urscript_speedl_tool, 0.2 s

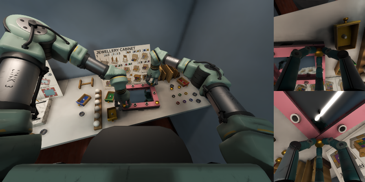R 120 522 512, 0 100 0, -47 0 88, 20, tips 0 -18 147, 15 8 147, -16 9 146. L -84 522 313, 0 100 0, -84 0 -54, 20, tips 0 17 147, 16 -9 146, -16 -10 146. Base. Head 0 50. Camera 1379, 0 77 64, 100 0 0

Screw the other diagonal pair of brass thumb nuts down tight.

speedl(in_tool([0.002, 0.001, 0.000, 0.01, 0.01, -0.14]), a=5) # right
rq_move(246) # right
set_thumb([0.000, -0.035, 0.017]) # right
set_index([0.051, 0.029, 0.032]) # right
set_middle([-0.040, 0.028, 0.024]) # right
speedl(in_tool([0.000, 0.000, -0.003, -0.01, 0.00, -0.11]), a=5) # left
rq_move(244) # left
set_thumb([0.000, 0.026, 0.013]) # left
set_index([0.029, -0.024, 0.016]) # left
set_middle([-0.029, -0.013, 0.015]) # left
set_base([0.000, 0.000, 0.00])
set_head([0.00, 0.00])
